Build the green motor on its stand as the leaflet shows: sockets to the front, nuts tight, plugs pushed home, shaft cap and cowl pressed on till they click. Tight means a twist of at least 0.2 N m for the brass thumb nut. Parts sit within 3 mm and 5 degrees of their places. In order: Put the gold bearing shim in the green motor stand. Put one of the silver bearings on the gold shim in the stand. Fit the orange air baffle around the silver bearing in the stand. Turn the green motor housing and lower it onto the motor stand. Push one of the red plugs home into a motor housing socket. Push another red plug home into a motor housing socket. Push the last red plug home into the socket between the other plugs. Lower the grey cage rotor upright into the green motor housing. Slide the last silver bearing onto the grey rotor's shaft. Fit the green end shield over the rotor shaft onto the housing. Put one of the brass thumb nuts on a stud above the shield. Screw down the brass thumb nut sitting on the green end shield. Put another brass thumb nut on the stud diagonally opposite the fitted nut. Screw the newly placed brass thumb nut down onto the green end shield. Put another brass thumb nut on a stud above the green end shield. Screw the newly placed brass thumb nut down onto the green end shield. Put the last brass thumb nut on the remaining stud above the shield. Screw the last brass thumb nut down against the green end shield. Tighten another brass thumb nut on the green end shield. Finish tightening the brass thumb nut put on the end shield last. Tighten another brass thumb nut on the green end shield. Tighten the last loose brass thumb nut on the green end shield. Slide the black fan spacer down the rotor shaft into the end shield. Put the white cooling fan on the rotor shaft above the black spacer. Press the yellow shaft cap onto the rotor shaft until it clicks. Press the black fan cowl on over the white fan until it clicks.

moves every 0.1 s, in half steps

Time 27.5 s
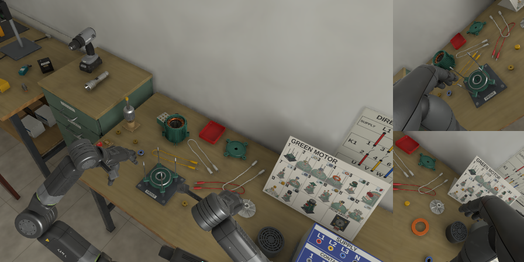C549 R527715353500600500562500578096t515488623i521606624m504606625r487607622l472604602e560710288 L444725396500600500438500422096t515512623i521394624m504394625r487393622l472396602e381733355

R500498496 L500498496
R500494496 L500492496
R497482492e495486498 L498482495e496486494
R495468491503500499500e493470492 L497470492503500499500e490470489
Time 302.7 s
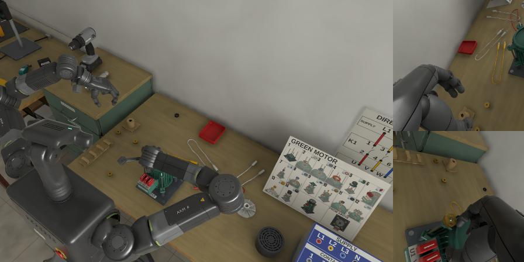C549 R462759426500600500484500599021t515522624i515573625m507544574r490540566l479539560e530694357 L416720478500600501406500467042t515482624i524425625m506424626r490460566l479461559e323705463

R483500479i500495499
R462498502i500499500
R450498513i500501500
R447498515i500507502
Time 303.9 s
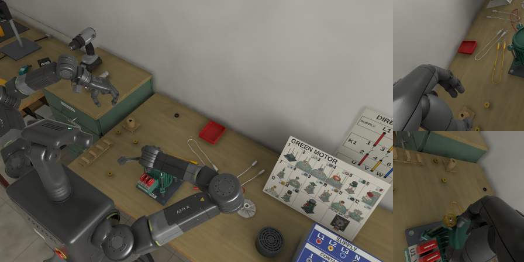C549 R462759426500600500484500599021t515522624i515572625m507544574r490540566l479539560e530694357 L416720478500600501406500467042t515482624i524425625m506424626r490460566l479461559e322705463

R483498479i500495500
R460498502i500499500
R450500513i500501500
R449498516i500507501e471486555
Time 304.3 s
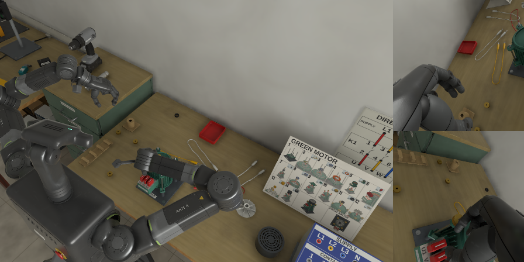C549 R456758424500600500484500599015t515522624i516561623m507544574r490540566l479539560e528693361 L416720477500600501406500467042t515482624i524425625m506424626r490460566l479461559e322705463

R463500529i499512502
R485498537i499514502
R516498518i500505501
R542498495i500499500
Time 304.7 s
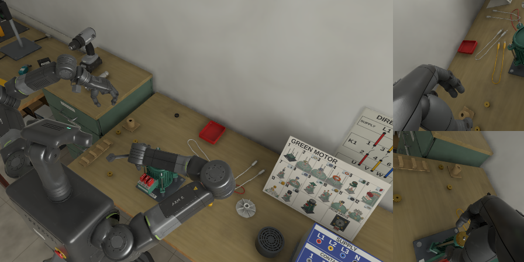C549 R452759430500600500484500599021t515522624i515574625m507544574r490540566l479539560e525692367 L415720478500600500406501466042t515482624i524425625m506424626r490460566l479461559e322705463

R555498481
R549498478
R534500469i500492499
R512498464i500493499
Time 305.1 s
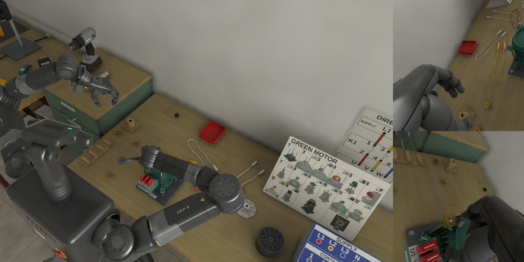C549 R462759426500600500484500599021t515522624i515573625m507544574r490540566l479539560e530695357 L416720478500600501406500467042t515482624i524425625m506424626r490460566l479461559e323705463

R485498480i500495500e497492503
R462498502e483488538
R449500512i500501500e474488556
R445498515i500507501e473488556
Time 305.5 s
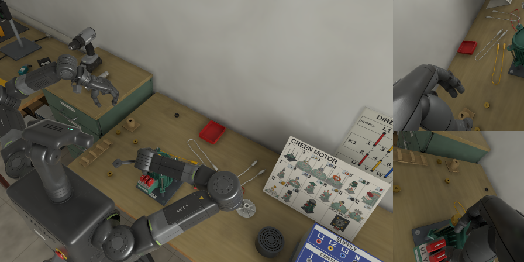C549 R457759424500600500484500599015t515522624i516560623m507544574r490540566l479539560e528693361 L416720477500600501406500467042t515482624i524425625m506424626r490460566l479461559e323705463

R461498528i499512502
R484498539i499514502
R516500518i500504500
R541498492i500499500
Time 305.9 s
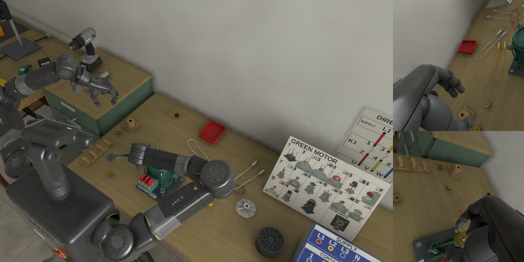C549 R452759430500600500484500599021t515522624i515574625m507544574r490540566l479539560e525692367 L415720478500600500406501466042t515482624i524425625m506424626r490460566l479461559e322705463

R553498480
R551498479
R536500468i500491499
R513498462i501492499
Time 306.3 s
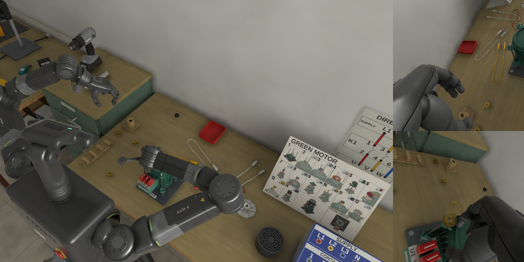C549 R462759426500600500484500599021t515522624i515573625m507544574r490540566l479539560e530695357 L416720478500600501406500467042t515482624i524425625m506424626r490460566l479461559e323705463

R483500479e496490505
R461498504i500499500
R450498514i500501500
R447498515i500506501
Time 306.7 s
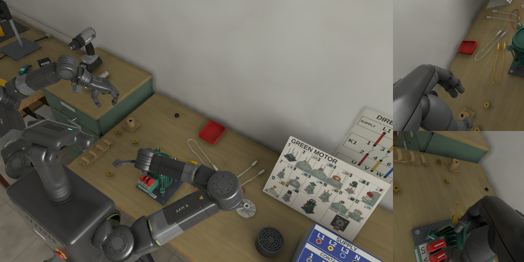C549 R457759424500600500484500599015t515522624i516560623m507544574r490540566l479539560e528693361 L416720477500600501406500467042t515482624i524425625m506424626r490460566l479461559e323705463

R461498528i499513503
R485498537i499514503
R516498518i499505501
R541498492i500499500
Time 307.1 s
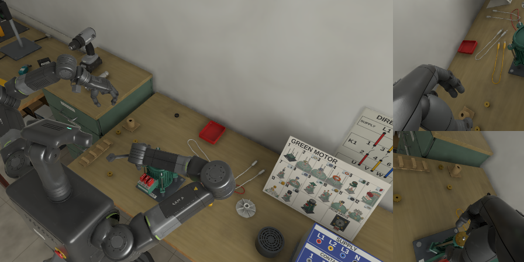C549 R452759430500600500484500599021t515522624i515574626m507544574r490540566l479539560e525693367 L415720478500600500406501466042t515482624i524425625m506424626r490460566l479461559e322705463

R553498480e527502446
R549498478i500496499
R534498469i500491499
R512500464i501492499
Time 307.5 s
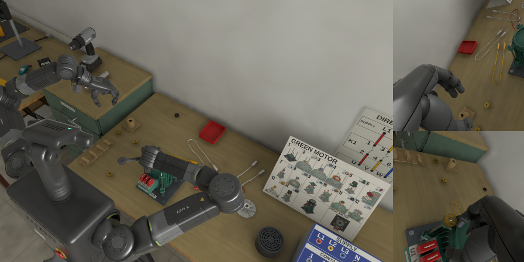C549 R462758426500600500484500599021t515522624i515572625m507544574r490540566l479539560e530694357 L416720478500600501406500467042t515482624i524425625m506424626r490460566l479461559e323705463

R485500480i500497499
R462498502i500499500
R448498514i500501500
R444498512i500506501
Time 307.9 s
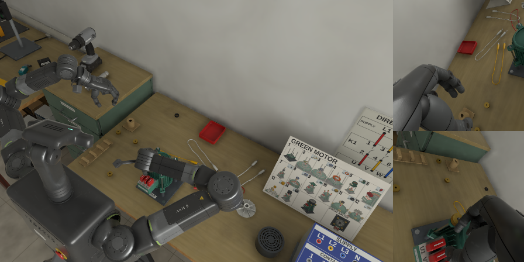C549 R457759424500600500484500599015t515522624i516560623m507544574r490540566l479539560e528693361 L416720477500600501406500467042t515482624i524425625m506424626r490460566l479461559e323705463

R461498509i499512502
R486498507i499514503
Ri500504501
Ri500499500
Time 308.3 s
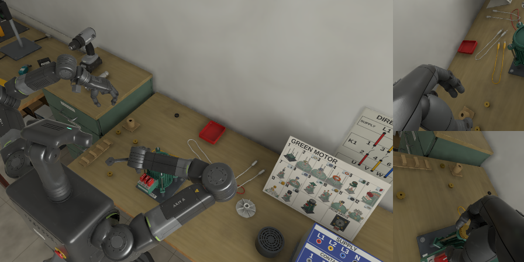C549 R451759426500600500484500599021t515522624i515574626m507544574r490540566l479539560e525693366 L415720478500600500406501466042t515482624i524425625m506424626r490460566l479461559e322705463

hold
hold
R497498516i500499500
R498498534e489496519
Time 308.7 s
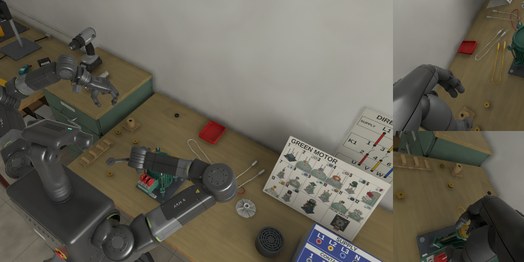C549 R452759427500600500484500599020t515522624i515572625m507544574r490540566l479539560e525693367 L415720478500600501406500467042t515482624i524425625m506424626r490460566l479461559e322705463

R514498533e495498506
R531498523e511504485
R529498509e513504482
hold
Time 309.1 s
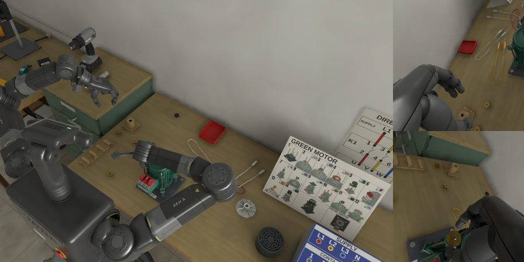C549 R456759432500600500484500599020t515522624i515571625m507544574r490540566l479539560e526693366 L415720478500600500406500466042t515482624i524425625m506424626r490460566l479461559e322705463

hold
hold
hold
hold
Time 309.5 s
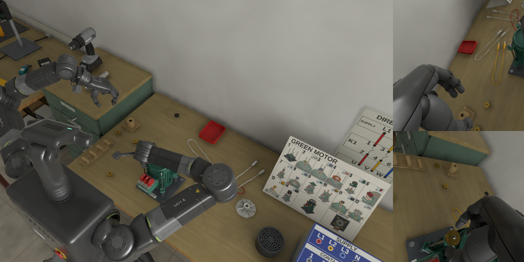C549 R456759432500600500484500599020t515522624i515571625m507544574r490540566l479539560e526693366 L415720478500600500406500467042t515482624i524425625m506424626r490460566l479461559e322705463

Lt500501500i500498500m500501499
Lt500507501i498491501m499510495
Lt500518501i495480501m498523480
Lt500525499i493476499m499529461
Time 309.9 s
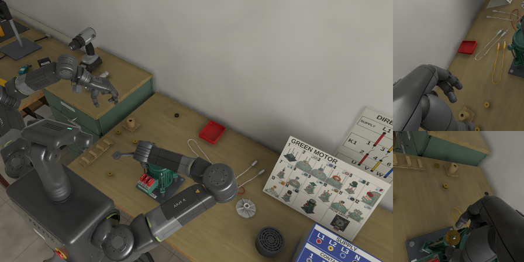C549 R456759432500600500484500599020t515522624i515571625m507544574r490540566l479539560e526693366 L415720478500600500406500467052t515493626i521410627m504442612r490460566l479461559e322705463

Lt500523498i494479497m501520456
Li496489497m501509474
Lm501501489
Lm500500496
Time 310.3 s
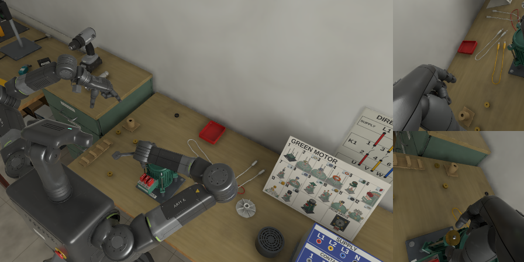C549 R456759432500600500484500599020t515522624i515571625m507544574r490540566l479539560e526693366 L415720478500600500406500466071t515512623i516395624m506457577r490460566l479461559e322705463

hold
Lm500500498
hold
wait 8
R501470498 L499520487500510500500t500491501i499510502
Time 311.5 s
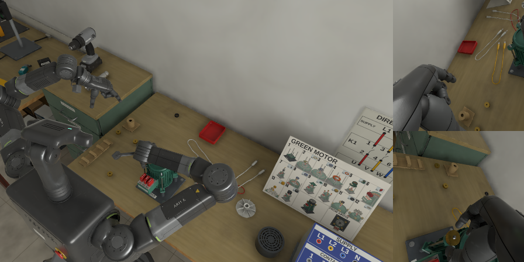C549 R456758432500600500484500599020t515522624i515571625m507544574r490540566l479539560e526693366 L415720478500600501406501467071t515512623i516395624m506456574r490460566l479461559e322705463

R503440497 L497542477500520500500t500486501i499516502
R523420488500502500500 L494564469500530500500t500485501i500516501
R546418477500504500500 L495576463500534500500t500488500i500512500
R569426468500506500500e524480412 L497582459500538500500t500487500i500511500
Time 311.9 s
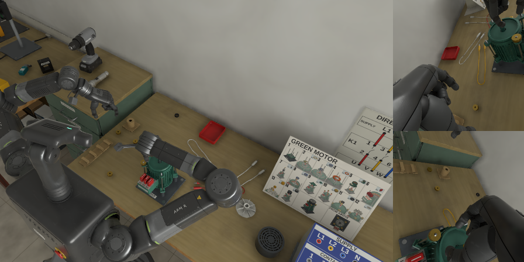C549 R462743430500600500485500599020t515522624i515571625m507544574r490540566l479539560e527687358 L414734471500600500401500488044t515494624i515414625m506456574r490460566l479461559e318710461

R586440460500508500500e526496404 L497582459500538500500t500486500i500512500
R596452458500508500500e526510400 L496584461500538500500t500488500i500511500
R596460458500506500500e522520402 L496584461500538500500t500495500i500505500
R598462459498506499500e518524407 L494584460500540500500t501480496i502520496m500500498r500499498l500500499
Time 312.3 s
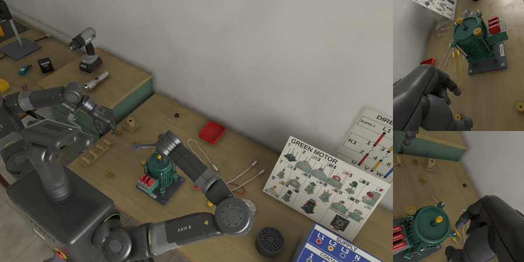C549 R482733421500600501491499600020t515522624i515571625m507544574r490540566l479539560e533688337 L414752463500600500401500516025t515481624i515426625m506456574r490460566l479461559e315715459

R598462459498506499500e511526417 L496582461500538500500t500499500i500502500m500500501r500499500l500500501
R599464457500508500500e506528419 L495584463500538500500t500494499i500507499m500500501r500500499l501500500
R599466457500508500500e502528428 L495584463500538500500t500507502i499492502r500500501l500500501
R598466459498506499500e499526438 L495582463500538500500t500504501
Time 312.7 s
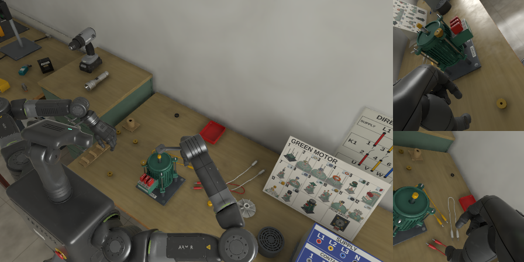C549 R502726413500600501496499600020t515522624i515571625m507544574r490540566l479539560e534694320 L413770455500600500410500543018t515476624i515431625m506456574r490459566l479461559e315719459

R595464460498506499500e497522448 L495582463500538500500r500500501
R584468465500506500500e496518461 L495584463499538502500i500498500
R565476472500506500500e495510472 L494580464500536500500
R536486483 L494566469500530500500
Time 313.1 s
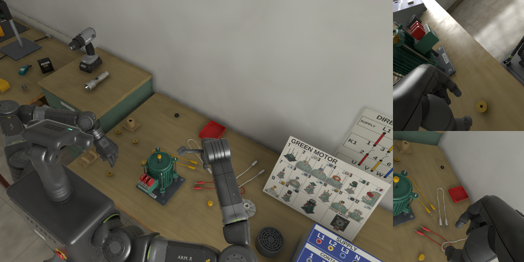C549 R518720406499600501500499600020t515522624i515571625m507544574r490540566l479539560e534698310 L412788448500600500424500565022t515479625i515427626m506456575r490459566l478461560e319725462

L496548476500522500500
L497526488500512500500
hold
hold
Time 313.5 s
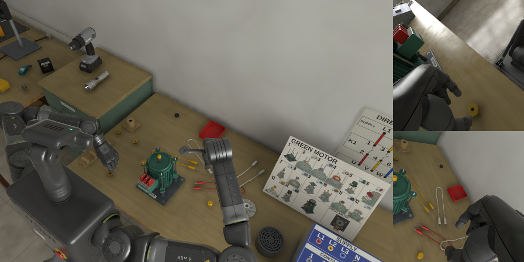C549 R519720406500600500500500600020t515522624i515571625m507544574r490540566l479539560e534698310 L411793445500600500430500571022t515479625i515427626m506456575r490459566l478461560e322727463

L500498500500500500500
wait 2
R499500502 L499498502
hold
R499498502
hold
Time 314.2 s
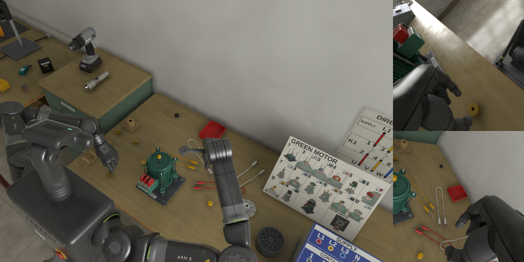C549 R519720406500600500500500600020t515522624i515571625m507544574r490540566l479539560e534698310 L411792446500600500430500571022t515479625i515427626m506456575r490459566l478461560e322727463

hold
hold
L500524500
L500546500
L498554499e512516503
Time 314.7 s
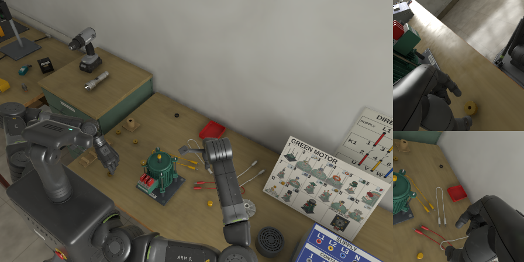C549 R519720406500600500500500600020t515522624i515571625m507544574r490540566l479539560e534698310 L411797446500600500430500571022t515479625i515427626m506456575r490459566l478461560e323729463

L498546499e509508504
L500530500
L500510500
hold
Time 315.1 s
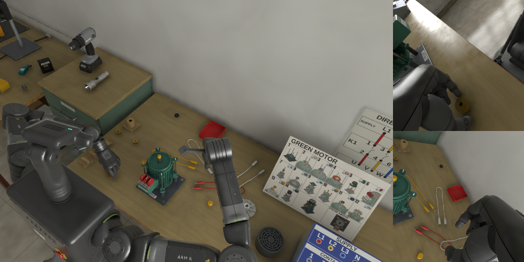C549 R519720406500600500500500600020t515522624i515571625m507544574r490540566l479539560e534698310 L411804446500600500430500571022t515479625i516428626m506456575r490459566l478461560e324730464

hold
Lt500496500i500503500
Lt500494500i500505500
Lt500494500
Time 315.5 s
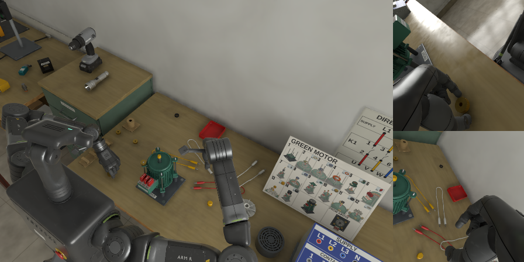C549 R519720406500600500500500600020t515522624i515571625m507544574r490540566l479539560e534698310 L411804446500600500430500571017t515475625i515430626m506456575r490459566l478461560e324730464

Lt500494500i500506500
Lt500495500i500506500
Lt500495500i500506500
Lt500495500i500507500
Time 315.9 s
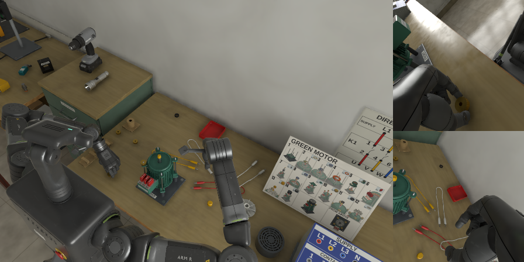C549 R519720406500600500500500600020t515522624i515571625m507544574r490540566l479539560e534698310 L411804446500600500430500571011t515470625i515433626m506456575r490459566l478461560e324730464

Lt500497499i500505499
Lt500493498i501509497m500500497r500500498l501500498
Li501510497r500500497
Lt500490497i501510497m500500497l501500497
